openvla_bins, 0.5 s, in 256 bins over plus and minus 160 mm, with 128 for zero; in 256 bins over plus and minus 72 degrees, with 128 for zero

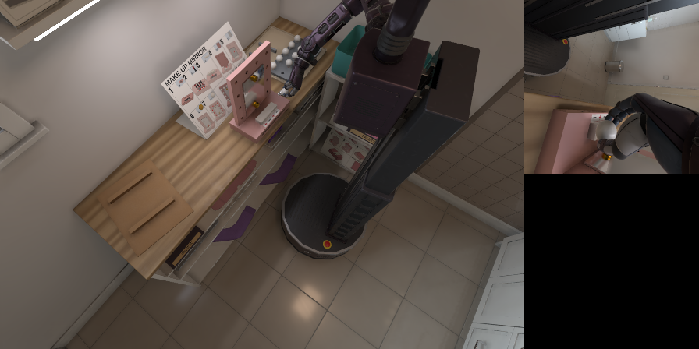R 103 -365 1173, -64 34 69, 11 93 -36, 27, tips 13 20 104, 21 59 106, 6 59 105, -8 34 48, -18 34 43. Base. Camera 1817, -4 -43 -90

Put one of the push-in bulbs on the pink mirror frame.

98 184 98 134 129 163 38 128 128 128 128 128 128 128 128 128 128 128 128 128 128 128 128 128 128
